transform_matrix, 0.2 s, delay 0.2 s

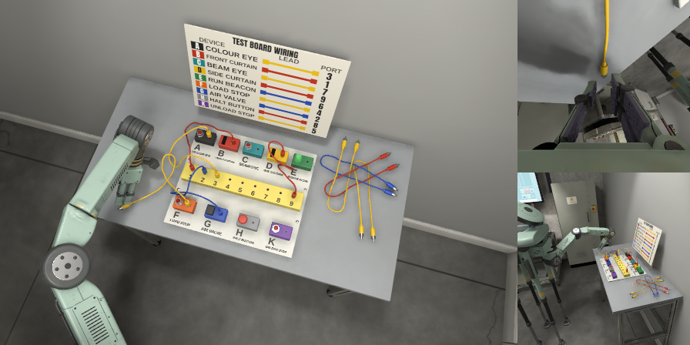R 647 348 919, -57 15 -81, -60 -75 28, 24. Base. Camera 520 -164 2020, 31 15 -94, 42 -91 -1
matrix: 0.568 -0.597 -0.566 0.647 -0.640 -0.753 0.152 0.348 -0.517 0.276 -0.810 0.919; gripper: 0.024
base: 0.000 0.000 0.000

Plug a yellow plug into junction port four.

matrix: 0.573 -0.601 -0.557 0.645 -0.642 -0.752 0.150 0.345 -0.509 0.272 -0.817 0.904
